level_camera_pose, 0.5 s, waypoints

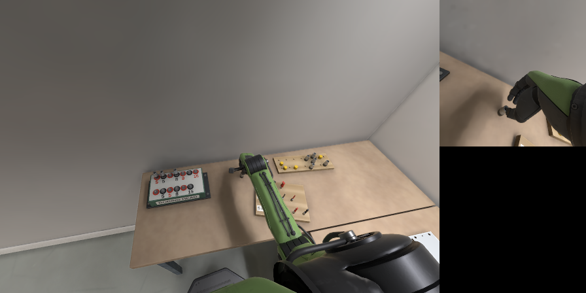R 111 689 458, 0 100 3, 1 -3 100, 16, tips 15 32 123, 24 63 125, 6 63 125, -10 40 65. Base. Head -17 49. Camera 755, 0 75 66, 100 0 0
R528672364500600503501497600016t500500500i500500500m500500500r500500500 B500500500 E500500

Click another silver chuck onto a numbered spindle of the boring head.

R528681364500600503500497600019t500498501i500501500m500501500r500500501 E501500
